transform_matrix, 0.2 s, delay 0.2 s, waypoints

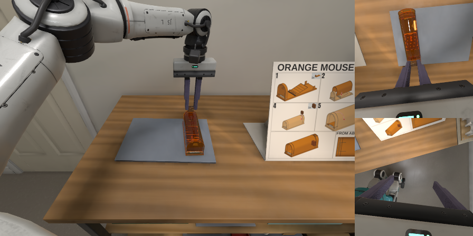R 370 -348 1098, 0 0 -100, 0 -100 0, 128. L 585 170 899, -1 0 -100, -43 90 0, 21. Base. Head 24 37. Camera 149 35 1186, 73 32 -61, 40 -92 0
right matrix: 1.000 0.001 0.000 0.370 0.001 -1.000 0.000 -0.348 0.000 0.000 -1.000 1.098; gripper: 0.128
left matrix: -0.901 -0.434 -0.007 0.585 -0.434 0.901 -0.002 0.170 0.007 0.001 -1.000 0.899; gripper: 0.021
base: 0.000 0.000 0.000
head: 0.414 0.651

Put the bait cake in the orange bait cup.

left matrix: -0.901 -0.434 -0.009 0.584 -0.434 0.901 -0.002 0.171 0.009 0.002 -1.000 0.886; gripper: 0.020
head: 0.412 0.651
